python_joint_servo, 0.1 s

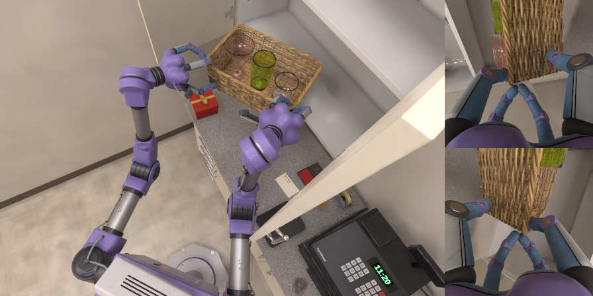R joints 84 -17 91 30 -150 102, 690 -204 673, 86 -23 -47, 19 -70 69, 77, tips 0 -85 179, 17 -3 171, -3 11 167, -8 -3 167. L joints 80 2 82 68 -109 70, 784 135 674, 81 -52 -25, -53 -49 -69, 81, tips 0 87 180, 20 2 173, -1 -13 168, -9 0 168. Camera 199 -141 1331, 40 14 -91, 35 -94 1
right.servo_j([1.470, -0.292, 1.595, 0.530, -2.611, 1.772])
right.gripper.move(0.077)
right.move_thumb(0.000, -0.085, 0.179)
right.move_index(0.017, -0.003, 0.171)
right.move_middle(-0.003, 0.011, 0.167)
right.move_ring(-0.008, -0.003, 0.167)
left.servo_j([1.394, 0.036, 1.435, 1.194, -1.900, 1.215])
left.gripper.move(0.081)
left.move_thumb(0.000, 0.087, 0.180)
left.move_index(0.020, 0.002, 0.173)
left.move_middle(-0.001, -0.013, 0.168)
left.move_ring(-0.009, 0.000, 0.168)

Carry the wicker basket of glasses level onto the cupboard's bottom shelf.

right.servo_j([1.477, -0.259, 1.558, 0.438, -2.538, 1.742])
right.gripper.move(0.062)
right.move_index(0.001, 0.001, 0.161)
right.move_middle(0.002, 0.004, 0.162)
right.move_ring(0.001, 0.000, 0.161)
left.servo_j([1.427, -0.012, 1.276, 1.128, -1.709, 1.030])
left.gripper.move(0.066)
left.move_thumb(0.000, 0.066, 0.182)
left.move_index(0.003, 0.001, 0.162)
left.move_middle(0.006, 0.002, 0.157)
left.move_ring(0.000, 0.001, 0.162)
